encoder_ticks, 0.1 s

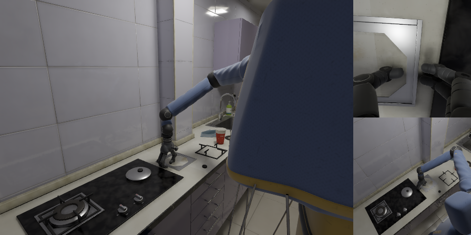R joints 80 53 -114 102 -59 -13 59, 663 -383 -6, 0 0 -100, 22 98 0, 36, tips 0 -30 158, 15 29 160, -15 29 160. Torso joints 906. Base. Camera 72 656 637, 43 -87 -25, -90 -44 -1
2955,2653,752,3203,1374,1905,2721,36,0,-30,158,15,29,160,-15,29,160,906,0,0,2048

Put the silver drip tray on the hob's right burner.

2954,2654,752,3203,1374,1904,2721,27,0,-26,158,15,24,160,-15,24,160,906,0,0,2048
